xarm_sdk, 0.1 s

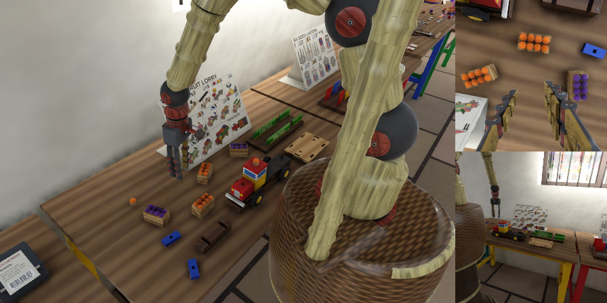R 517 217 149, 0 -1 -100, -50 87 -1, 44. Base. Camera -237 570 871, 64 -46 -62, -55 -83 4
arm.set_servo_cartesian([516.9, 217.3, 148.9, -179.5, -0.4, -150.1])
arm.set_gripper_position(286)
base.move(0.0, 0.0, 0.0)

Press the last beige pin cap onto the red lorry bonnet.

arm.set_servo_cartesian([545.1, 277.6, 129.4, -180.1, 0.2, -145.6])
